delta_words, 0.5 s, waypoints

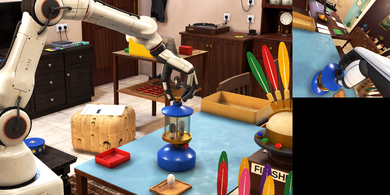R 121 479 1602, -1 100 1, 100 1 6, 31, tips 21 41 177, 33 93 178, 9 92 178, -14 57 94, -30 55 84. Camera 1549, 0 29 96, 100 0 0

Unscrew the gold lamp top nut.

R away 1 tipnear 1 cw 48t500499500i500500500m500500500r500500500l500500500
